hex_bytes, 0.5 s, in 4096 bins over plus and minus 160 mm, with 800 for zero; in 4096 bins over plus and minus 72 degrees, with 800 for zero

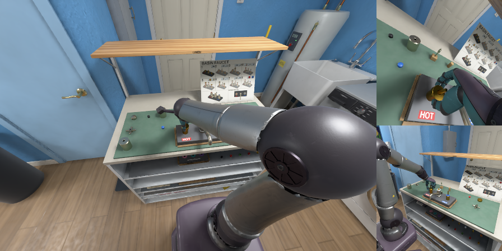R -17 488 467, -1 100 -1, 12 1 99, 32, tips 15 24 124, 24 71 125, 6 72 125, -10 43 56, -22 41 51. Base. Head -7 46. Camera 580, 0 72 70, 100 0 0

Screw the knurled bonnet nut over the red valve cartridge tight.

80381B7FF8037FEE32D157F97B882780781880C804819819800800800800800800800800800800800
